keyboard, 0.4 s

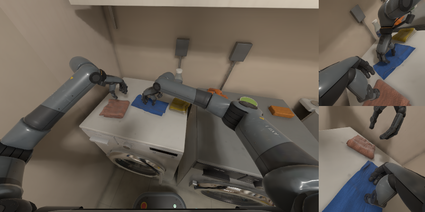R -67 498 512, -1 100 0, -93 -1 38, 36, tips 17 21 123, 26 73 125, 6 73 124, -15 73 121. L -224 388 471, 0 100 -1, -56 -1 -83, 41, tips 16 -18 123, 26 -76 124, 6 -76 124, -15 -76 121. Base. Head 0 46. Camera 1365, 0 72 70, 100 0 0

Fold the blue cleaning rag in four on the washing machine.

R> f1 x4 thumb 0 4 0 index 0 -3 0 middle 0 -1 0 ring 0 -4 0
